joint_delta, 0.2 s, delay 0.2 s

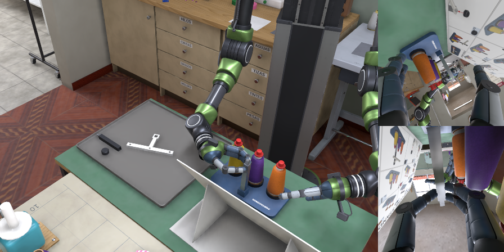R joints 8 3 69 110 -45 153, 578 -80 956, 28 96 0, -96 28 0, 9, tips 0 -14 144, 12 13 146, -12 13 146. L joints 9 24 55 85 -74 117, 627 89 945, -7 -78 -62, 70 -48 53, 126, tips 0 75 145, 12 -74 147, -12 -74 147. Torso joints 732. Base. Camera 1405 45 1787, -73 -27 -63, -35 94 0

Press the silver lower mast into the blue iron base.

R508547398515442449491t500527485i500477489m500477488 B500500500
